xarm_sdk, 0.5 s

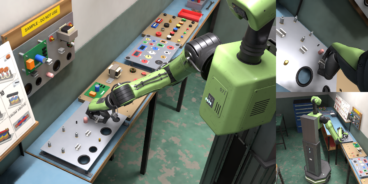R 361 -384 25, -6 -11 -99, 69 -72 4, 3, tips 19 34 107, 18 58 109, 6 45 63, -10 43 56. Base. Camera 699 561 1011, -37 -68 -63, -90 42 8
arm.set_servo_cartesian([361.3, -383.8, 25.5, 177.5, 6.8, 43.6])
arm.set_gripper_position(25)
arm.move_thumb(18.6, 33.5, 106.5)
arm.move_index(18.2, 57.8, 108.9)
arm.move_middle(6.4, 44.8, 63.0)
arm.move_ring(-10.0, 43.5, 55.9)
base.move(0.0, 0.0, 0.0)

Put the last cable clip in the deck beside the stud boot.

arm.set_servo_cartesian([361.0, -383.3, 21.3, 177.8, 6.6, 43.2])
arm.set_gripper_position(2)
arm.move_thumb(18.9, 53.5, 94.0)
arm.move_index(23.7, 35.8, 90.3)
arm.move_middle(6.4, 44.9, 63.0)
arm.move_ring(-10.0, 43.6, 55.9)
